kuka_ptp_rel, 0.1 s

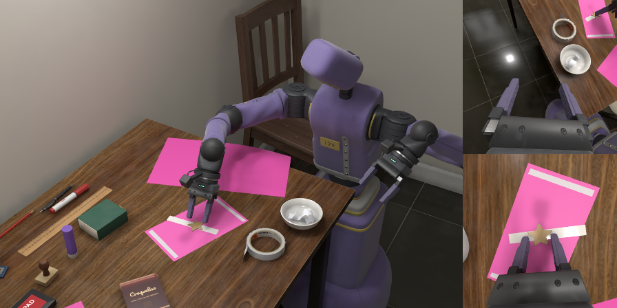R joints 107 35 -77 64 -108 71 21, 605 -187 27, 54 7 -84, 13 -99 0, 35. L joints 115 79 -61 120 -81 76 15, 416 208 148, 63 -36 -69, -50 -87 0, 68. Torso joints 101. Camera 1533 495 1044, -69 -43 -58, -52 85 -1

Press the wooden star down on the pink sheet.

R: PTP_REL {A1 0.07, A2 -0.19, A3 -0.01, A4 -0.25, A5 0.02, A6 0.06, A7 -0.08}
